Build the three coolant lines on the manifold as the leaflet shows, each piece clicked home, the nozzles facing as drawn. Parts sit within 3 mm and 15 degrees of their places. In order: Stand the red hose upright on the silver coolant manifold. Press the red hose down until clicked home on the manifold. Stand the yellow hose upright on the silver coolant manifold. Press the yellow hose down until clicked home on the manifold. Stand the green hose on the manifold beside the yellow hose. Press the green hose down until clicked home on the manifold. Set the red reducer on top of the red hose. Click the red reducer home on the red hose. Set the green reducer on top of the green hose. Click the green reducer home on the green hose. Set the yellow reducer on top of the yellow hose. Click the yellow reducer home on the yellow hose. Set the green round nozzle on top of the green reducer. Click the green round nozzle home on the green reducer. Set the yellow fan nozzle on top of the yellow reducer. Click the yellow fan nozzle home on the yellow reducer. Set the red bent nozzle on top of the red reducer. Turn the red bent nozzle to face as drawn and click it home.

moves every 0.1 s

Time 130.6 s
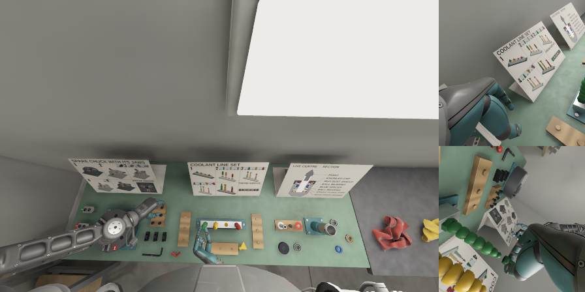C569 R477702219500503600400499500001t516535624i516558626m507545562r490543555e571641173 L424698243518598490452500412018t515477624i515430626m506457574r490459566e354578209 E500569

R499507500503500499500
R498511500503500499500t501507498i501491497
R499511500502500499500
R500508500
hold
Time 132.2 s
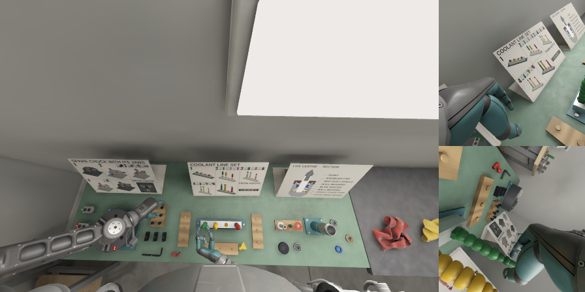C569 R477706219479517596402501479013t515527624i515567625m506543569r490542561e583640178 L424698243518598490452500412018t515477624i515430626m506457574r490459566e354578209 E500569

R503495502481479494500m500500502r500498504
R503495503480481492500r500499503
R501495502479483491500m500500502
R499494502481487491500m500500502
R498495501483490491500m500500502e473486444
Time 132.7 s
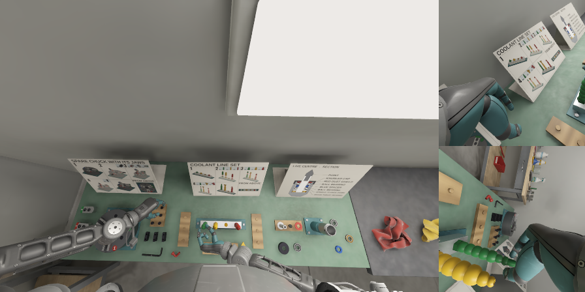C569 R477705220457551575413501450012t515528624i515567625m506543571r490540566e593634174 L425698243518598490452500412018t515477624i515430626m506457574r490459566e354578209 E500569

R499497500483493490500m500500502e462487447
R501498503480496487500m500500502
R500498503477500485500m500500502
R499498502476505485500e454498481
R498498502476510486500m500501501e465503494
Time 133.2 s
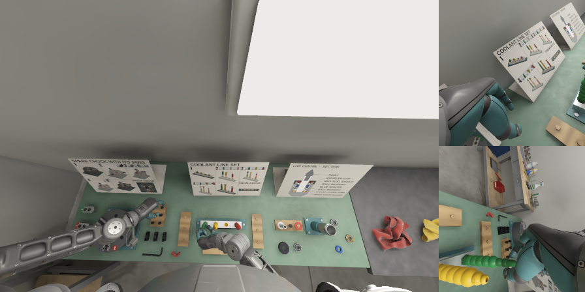C569 R477704220468581550416499446012t515528624i515566625m506543573r490540566e572630155 L424698243518598490452500412018t515477624i515430626m506457574r490459566e354578209 E500569

R498497503477514487500e474506502
R497497503478516489500e479507506
R497498503480518491500e484507508
R497499503480520493500e489507509
R498499503481521495500e493507509
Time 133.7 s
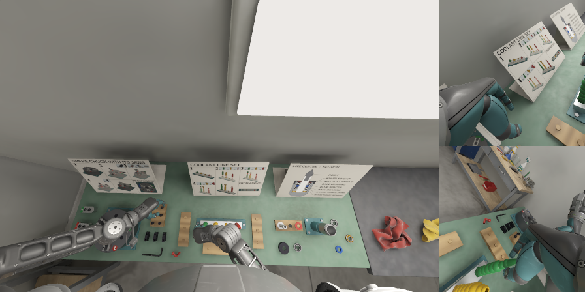C569 R477704220494598521404500473012t515528624i515566625m506544574r490540566e562633157 L424698243518598490452500412018t515477624i515430626m506457574r490459566e354578209 E500569

R499499504483521497500e497506509
R499500502486518498500e501505507
R499500501490514499500e503504506
R499500501494508500500
R500500500498503500500
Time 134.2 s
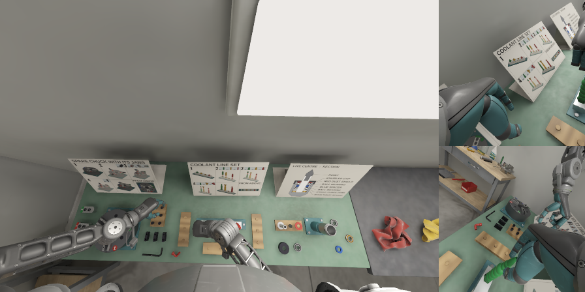C569 R477704220500600500400500500012t515528624i515566625m506544574r490540566e562636161 L424698243518598490452500412018t515477624i515430626m506457574r490459566e354578209 E500569

hold
hold
Rt500501500i500499500
Rt500505500i500495500
hold
Rt500504500i500495500
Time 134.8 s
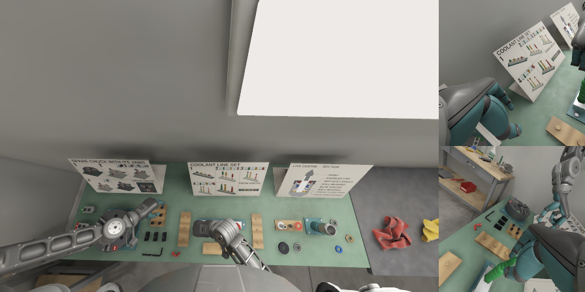C569 R477704220500600500400500500007t515531624i515563626m506544574r490540566e562635161 L424698243518598490452500412018t515477624i515430626m506457574r490459566e354578209 E500569

Rt500504500i501495500
Rt500504500i501495500
Rt500504500i500498500
Rt500501500i500498500
Rt501511496i502487495m500500499r500500499
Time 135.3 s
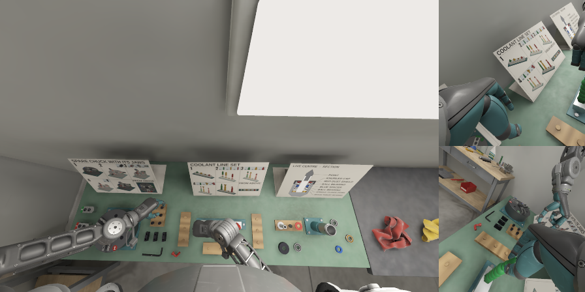C569 R477704220500600500400500500002t515535625i515560626m506544574r490540566e562635161 L424698243518598490452500412018t515477624i515430626m506457574r490459566e354578209 E500569

Rt502520492i504477490m500500497r500500497
Rt503527488i506471486
Ri505473487m500500497r500500497
Rm500500497r500500497
Rt502518493i503480492m500500497
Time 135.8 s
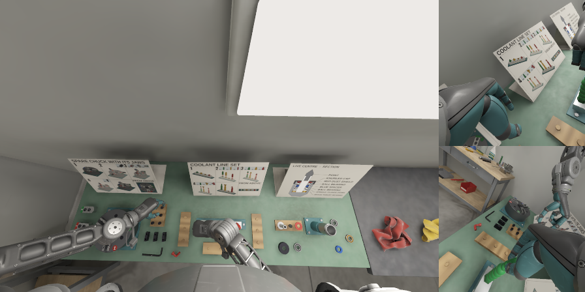C569 R477704220500600500400500500000t514537624i516558625m507544570r490540562e562635161 L424698243518598490452500412018t515477624i515430626m506457574r490459566e354578209 E500569

Rt503510497i502487496m500500497r500500497
Rm500500497r500501497
Rt504513496i503485495m500500497
R501503501t503515495i502483494m500500497r500501497e505502505
R502507501i502483493m500500497e509504508
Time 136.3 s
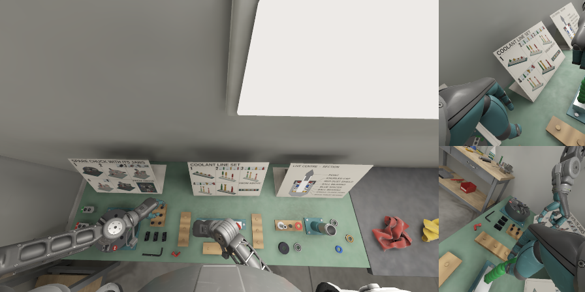C569 R477704220500600500400500500000t514536624i516558626m507544566r490541558e562636161 L424698243518598490452500412018t515477624i515430626m506457574r490459566e354578209 E500569

R503510501t504517493i503482492r500501498e511505510
R504512500t504521492i504479491m500501498e511506510
R505515501t504525490i505476489r500501499e511506511
R506517500t503527488i505473487e510505510
R507516501t503531485i506470484e507504507
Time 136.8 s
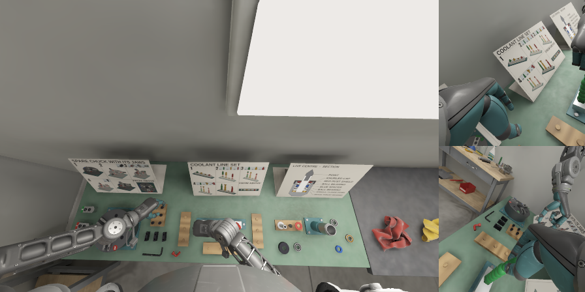C569 R477706220498600500400498501000t515536624i516556625m507545563r490543556e567638165 L424699242518598490452500412018t515477624i515430626m506457574r490459566e354578209 E500569

Rt504534483i507468482e504503505
hold
hold
R506514501
R505510501e503502505
R504505501e505503506
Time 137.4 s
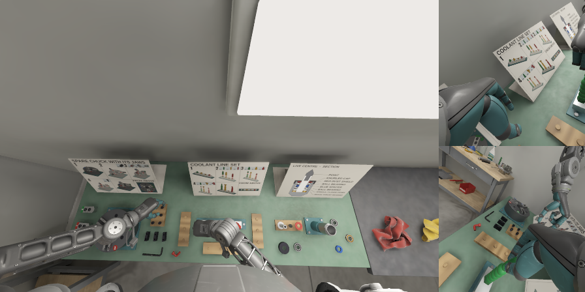C569 R477705220498600500400498500000t515536623i516556625m507545563r490543555e568638166 L424699242518598490452500412018t515477624i515430626m506457574r490459566e354578210 E500569

R503500501e507503508
R502497501e506503507
R501497502e504501505
R501497502
hold
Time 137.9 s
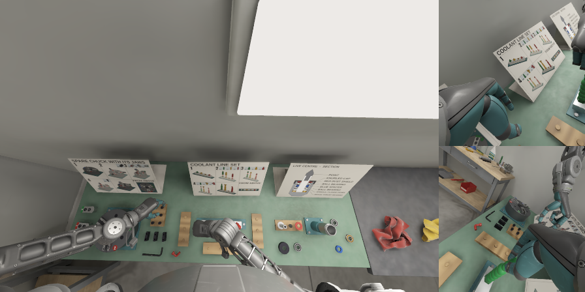C569 R477705220500600500400500500000t515537624i516557625m507545563r490543555e570639169 L424698242518598490452500412018t515477624i515430626m506457574r490459566e354577209 E500569

hold
R501499502t503525489i505474488
R501500502t501509497i502491497
Rt500499500i500501500
Rt500497500i500503500
Rt500495500i499504500
R501498501t500489500i499510500m500498503r500498505
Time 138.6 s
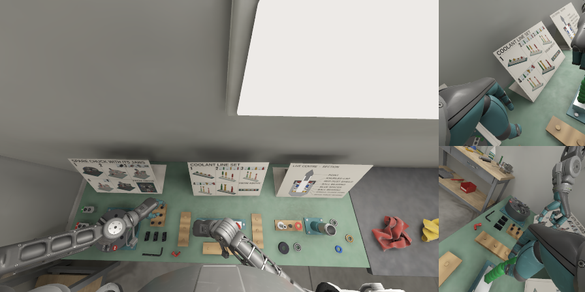C569 R477705221500600500400500500005t515533624i516561626m507545563r490543555e570639169 L424699243518598490452500412018t515477624i515430626m506457574r490459566e354578209 E500569

R501488500t500491500i499511499m500499503r500497506
R501478498500501500500t500494500i499507499m500499508r500497507
R507470496499504500500t500499500i500501500r500499506
R515471493497508500500m500500506
R531486487495514500500m500499503r500501503
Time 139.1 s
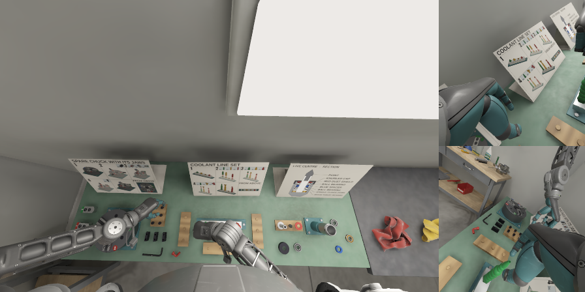C569 R480694219500600499400500506016t515525624i515569625m507544571r490540564e572636164 L424699243518598490452500412018t515477624i515430626m506457574r490459566e354578209 E500569

R544504482494519501500m499500502e530469465
R551518478493522501500m499500502
R550524478493524502500
R547528480493525502500
R547531480493526503500
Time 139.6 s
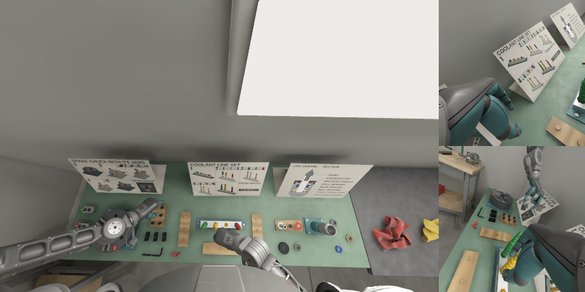C569 R503701209494599488409500542016t515525624i516569625m506543574r490540566e587619149 L425698243518598490452500412018t515477624i515430626m506457574r490459566e354578209 E500569

R546533481493526504500
R546534480494526505500
R544535481495525505500
R543537481495524505500
R540539483496523505500
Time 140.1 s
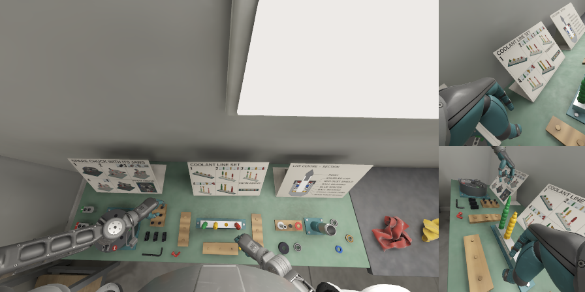C569 R524718199479596483436499577016t515525624i516569625m506543574r490540566e599609148 L424698243518598490452500412018t515477624i515430626m506457574r490459566e354578209 E500569

R537539484496520505500
R529535488498515503500
R520529493499510502500
R508517496499505501500
hold
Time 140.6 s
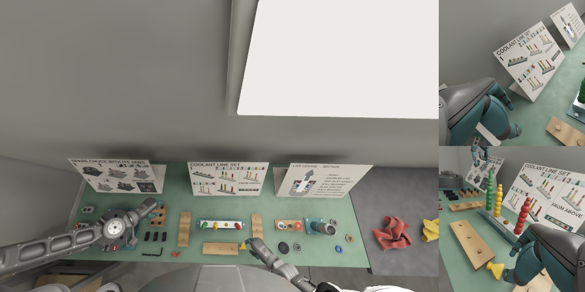C569 R537734194469594485456500590016t515525624i516569625m506543574r490540566e608614159 L424698243518598490452500412018t515477624i515430626m506457574r490459566e354578209 E500569

R500500500500500500500
hold
hold
hold
R491506496t500502500i500497500
R483512493t501513497i502486496m500500498r500500498
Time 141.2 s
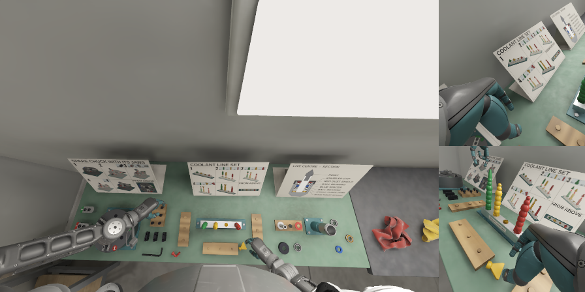C569 R537735193469594485456500590015t515526624i516568625m506543574r490540566e607614159 L425698243518598490452500412018t515477624i515430626m506457574r490459566e354578209 E500569

R479516491t500503500i500496499m500500501r500499500
R484517493t501515496i502486496m500500499r500500498
R490517495500501500500t499496502i498505502m500500501r500500501
R493516497t500508498i500493498m500500499r500501500
R496515498t499494502i498506502m500500501r500500502
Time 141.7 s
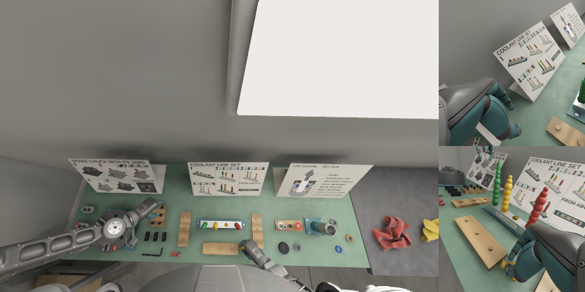C569 R529743190469594486457499590002t516534623i516559624m506543573r490540565e599622160 L424698243518598490452500412018t515477624i515430626m506457574r490459566e354578209 E500569

R498514499t499495501i499505501r500500501
R499510500t499492502i499507502
R500506501t498493502i499504501
Rt499497501
Rt498497501
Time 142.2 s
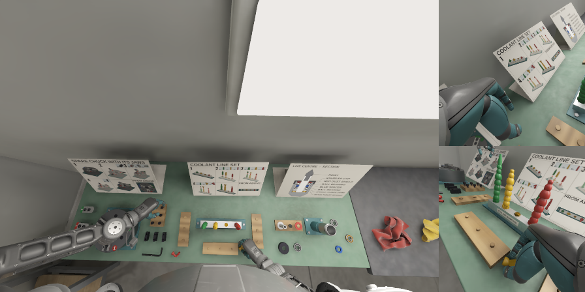C569 R529746190469594485457500590008t516530624i515563625m506543574r490540566e598624162 L425698243518598490452500412018t515477624i515430626m506457574r490459566e354578209 E500569

Ri500503501
R500502499
R500501499t497497501i499503501
hold
R500501499t497496501
Ri499503500
Rt497496500
hold
Rt498504500i500495500
Rt500504500i501495500
Rt500505500i501494500
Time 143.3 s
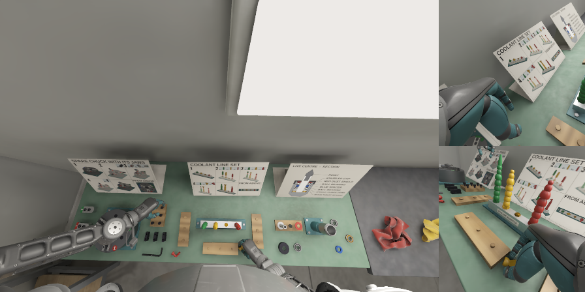C569 R528746190469594485457500590007t515531625i515563626m506543574r490540566e598624161 L425698243518598490452500412018t515477624i515430626m506457574r490459566e354578209 E500569

Rt500506500i501493500
R499501501
Rt499502499i500498499
Rt500508497i501492497m500500499r500500499
Rt501515495i502486495m500500497r500500497
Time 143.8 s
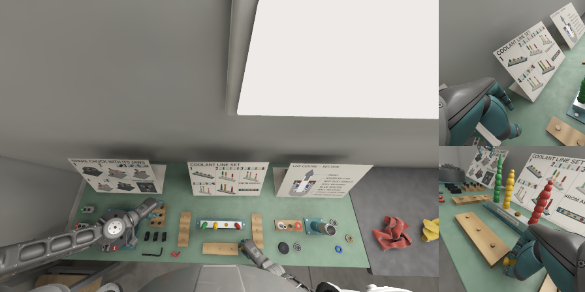C569 R529746190469594485457500590004t516532625i516559626m506543574r490540566e598624161 L424698243518598490452500412018t515477624i515430626m506457574r490459566e354578209 E500569

Rt501519493i503483493
Ri503484494m500500497r500500497
Ri503484494m500500497r500500497
Rt501518494m500500497
Rm500500497r500500497
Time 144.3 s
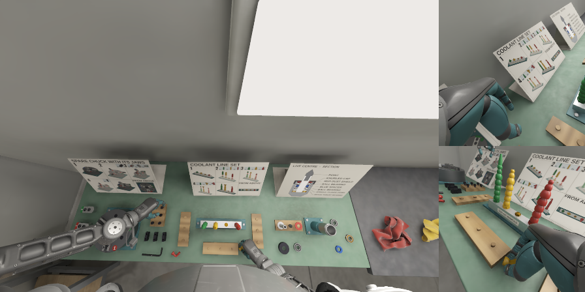C569 R528746190469594485457500590002t516534624i517558625m506544569r490540561e598624161 L425698243518598490452500412018t515477624i515430626m506457574r490459566e354578209 E500569

hold
Rm500500497r500501497e503501506
Re506502510
Re509503514
Rm500500497r500501498e510504516
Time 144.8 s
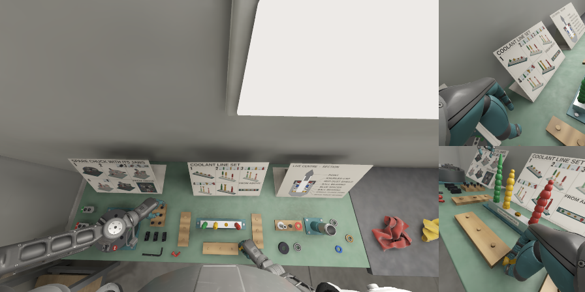C569 R528746190469594486457500590002t516534624i517558626m506544566r490541558e600625164 L424699243518598490452500412018t515477624i515430626m506457574r490459566e354578209 E500569

Re510505518
Re510505519
Rm500501499r499501499e509505520
Re509505522
R499500501e508505523
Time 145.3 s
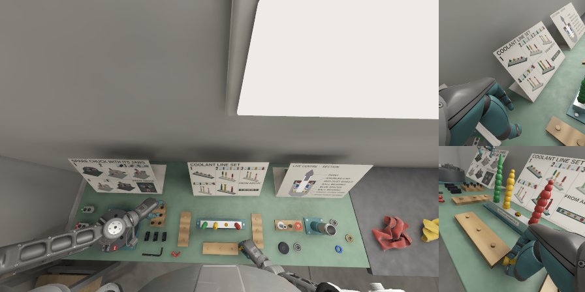C569 R529746190469594486457500590002t516534624i517558626m506545563r489543556e604627174 L424698243518598490452500412018t515477624i515430626m506457574r490459566e354578209 E500569

R497492502502497497500e508499510
R494480504504494493500e507490491
R489473504506491488500e502484474
R487473507508489486500t503515495i502485494e497487473
R484475509510488485500t502514496i501486495
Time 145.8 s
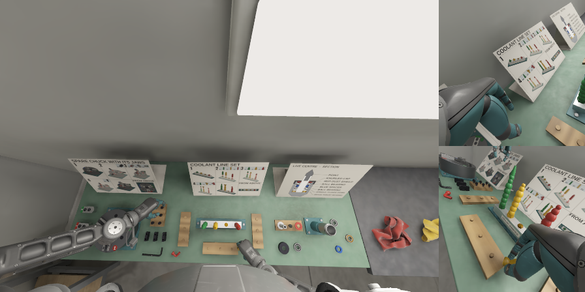C569 R525736193486599492446500584002t516534624i516558626m506545563r489543556e606623169 L424698243518598490452500412018t515477624i515430626m506457574r490459566e354578209 E500569

R484475511512486483500t503516495i502485494
R482475511514485482500t502514496i502487495
R480477511515484482500t501509497i501492497
R480479510516484483500t500508498i501493498
R481480510517484484500
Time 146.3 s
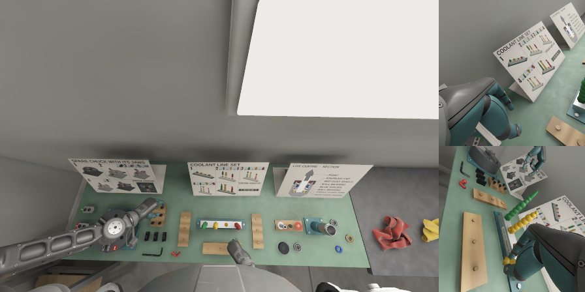C569 R517725199515597516426500568003t516534624i516559626m506545563r489543556e602624166 L424698243518598490452500412018t515477624i515430626m506457574r490459566e354578209 E500569

R482481511519485485500r501500501
R483482510519485486500t501508498
R483483510520485486500
R483483511520484488500
R482483511521484489500
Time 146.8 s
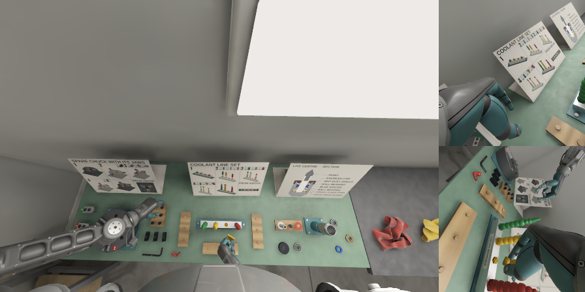C569 R508715206527580553411500546003t516534624i516559626m506545563r490543556e595628164 L424698243518598490452500412018t515477624i515430626m506457574r490459566e354578209 E500569

R483483511521485490500
R482484511521485491500
R482484513522485493500
R482484514522484494500
R481484515522485495500
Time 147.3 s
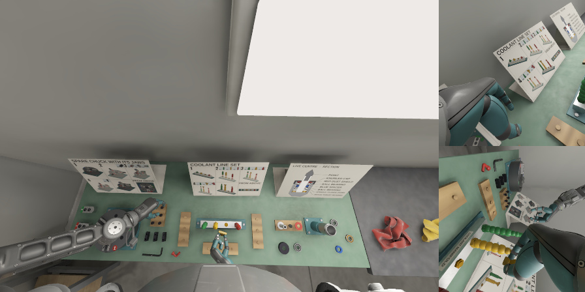C569 R499705213518551584402500521003t516534624i516559626m506545563r490543556e592632168 L424698243518598490452500412018t515477624i515430626m506457574r490459566e354578209 E500569

R480485516521486496500
R483492515518488497500
R487498511513491499500
R494502506507495500500
hold
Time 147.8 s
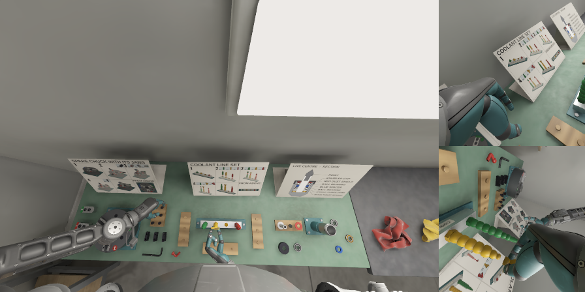C569 R492702219505529596400501505003t516534624i516559626m506545563r490543556e590636174 L424698243518598490452500412018t515477624i515430626m506457574r490459566e354578209 E500569

hold
R500500499
hold
R500501500501500500500
R500503499504497501500
R500506498507495501500
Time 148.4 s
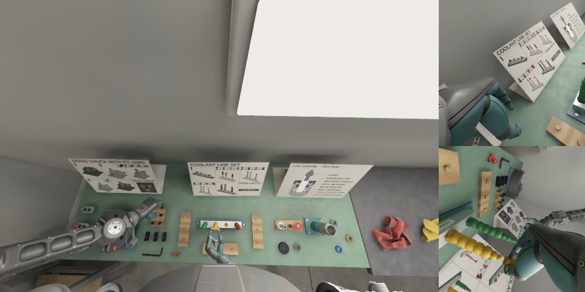C569 R492702219503526597400500503003t516534624i516559626m506545563r490543556e589637175 L424698243518598490452500412018t515477624i515430626m506457574r490459566e354578209 E500569

R501507499508495501500
R500508499506497501500
R500508500
R499508499
hold
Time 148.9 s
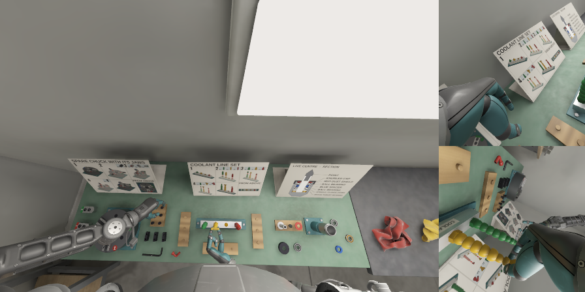C569 R492706218499519598400498499003t516534624i516559626m506545563r490543556e587639179 L424698243518598490452500412018t515477624i515430626m506457574r490459566e354578209 E500569

R500502500
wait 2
Rt500506498i501494498
Rt500502500i500498500
Rt500499500i500501500
Rt501496500i500503500
Rt500495500i499506500m500500501
Rt500491499i499510499m500499505r500498504
Rt500494500i500507500m500499504r500497506
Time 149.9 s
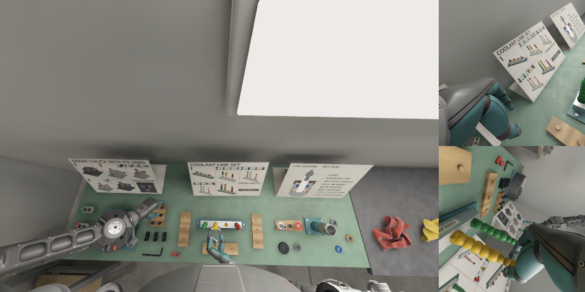C569 R492706218499519598400499499012t515528625i515565626m506544564r490543557e587639179 L424698243518598490452500412018t515477624i515430626m506457574r490459566e354578209 E500569

Rt500497500i500503500m500499507r500497507
Rm500500505r500499505
Rm500500505r500500504
R500499499499498500500
R501496494495494500500m500500502e515496506
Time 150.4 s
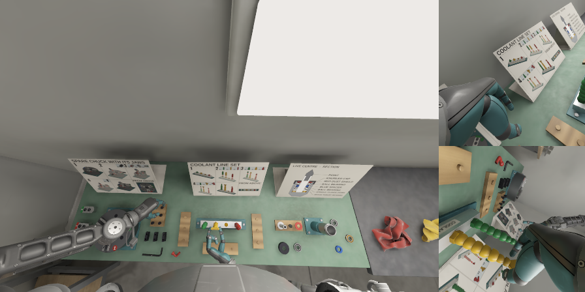C569 R492706218498519598400499498016t515525625i515569626m506543572r490540566e588639179 L424698243518598490452500412018t515477624i515430626m506457574r490459566e354578209 E500569

R503493489491489499500m500500502
R504490487486485498500
R503486489481483497500
R502482493477486495500
R501481497477491495500
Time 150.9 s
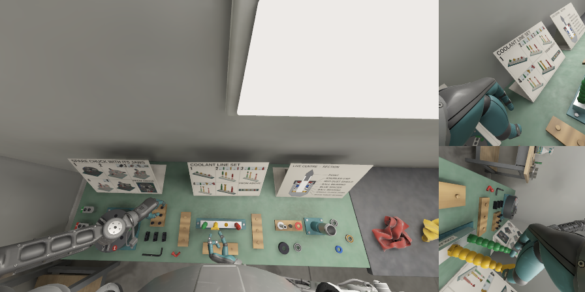C569 R493701213479545587403500476016t515525625i515569626m506543574r490540566e603631180 L425698243518598490452500412018t515477624i515430626m506457574r490459566e354578209 E500569

R499485498483497496500
R498490501489501498500
R494491504493503500500e501504511
R495492504494503500500e506513546
R501496503494503498500e508514559
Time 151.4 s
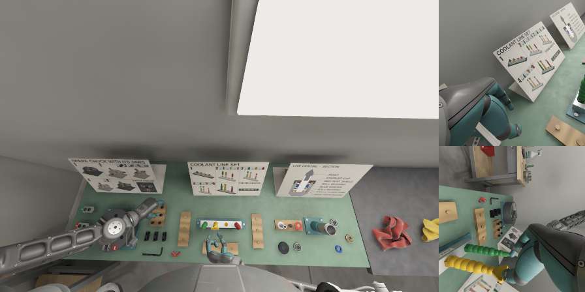C569 R491696213480562576403497476016t515525625i515569626m506543574r490540566e606629182 L424698243518598490452500412018t515477624i515430626m506457574r490459566e354578209 E500569

R505499500493503497500e506508542
R503497499491504497500e501504522
R499493503487510497500e496505514
R498490507484516498500e492507512
R497490507483520499500e488510511
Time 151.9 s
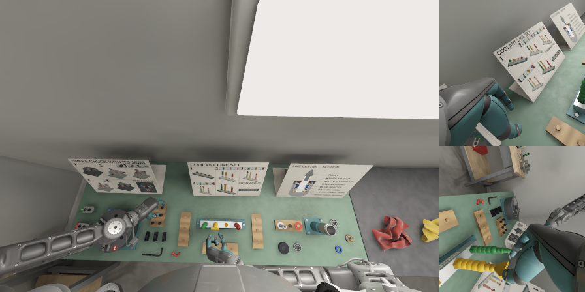C569 R492694214493576564400499490016t515525625i515569626m506543574r490540566e606633195 L424699243518598490452500412018t515477624i515430626m506457574r490459566e354578209 E500569

R498491507484521500500e487510504
R498493507485523501500e486509494
R498495508486524502500
R499497507487525502500
R499499508489525503500
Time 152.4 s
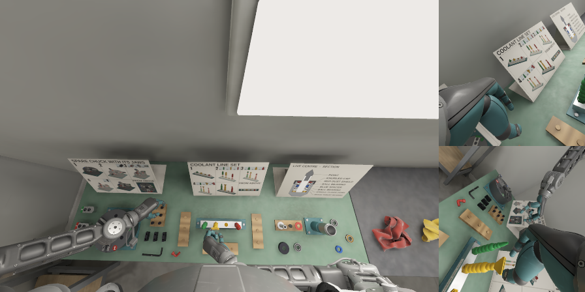C569 R492692217512590541405499530016t515525625i515569626m506543574r490540566e600637193 L424698243518598490452500412018t515477624i515430626m506457574r490459566e354578209 E500569

R499500507490525504500
R499502507491525505500
R500503506492525505500
R500505505493525506500
R500505504494526506500e485499474
